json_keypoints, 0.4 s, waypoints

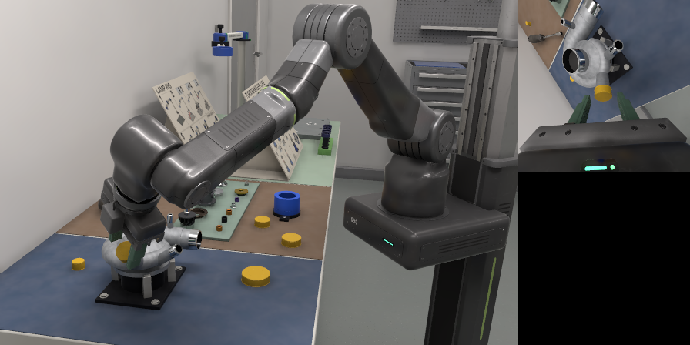R 752 97 128, 7 -50 -86, -29 81 -50, 49. Camera 891 879 507, -41 -86 -30, -90 43 2
{"arm": {"points": [743.2, 157.1, 231.3, 762.1, 68.6, 145.2, 742.1, 124.8, 110.7]}}

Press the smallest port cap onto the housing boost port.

{"arm": {"points": [735.5, 142.5, 286.2, 760.7, 65.5, 191.2, 738.1, 124.0, 162.7]}}
